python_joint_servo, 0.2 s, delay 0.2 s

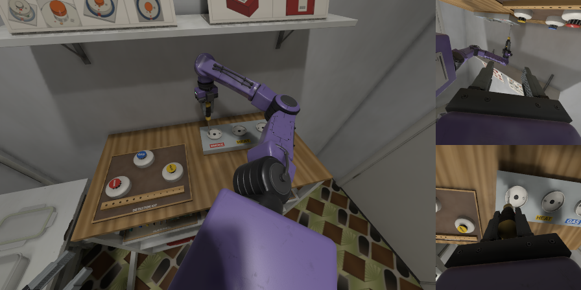R joints 125 93 69 91 -45 -130 -102, 409 -579 214, 0 0 -100, -56 -83 0, 30. L joints 80 73 75 122 14 -47 -103, 396 81 194, 0 -100 -6, 100 0 -1, 60. Torso joints 805. Base. Head -62 49. Camera 86 -69 648, 30 -58 -76, -89 -46 0
right.servo_j([2.174, 1.631, 1.198, 1.590, -0.784, -2.262, -1.772])
right.gripper.move(0.030)
left.servo_j([1.394, 1.281, 1.312, 2.123, 0.252, -0.828, -1.801])
left.gripper.move(0.060)
torso.move(0.805)
base.move(0.000, 0.000, 0.000)
head.move(-1.091, 0.856)

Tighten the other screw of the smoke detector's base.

right.servo_j([2.183, 1.629, 1.177, 1.592, -0.796, -2.244, -2.037])
right.gripper.move(0.020)
left.servo_j([1.394, 1.278, 1.312, 2.121, 0.252, -0.827, -1.800])
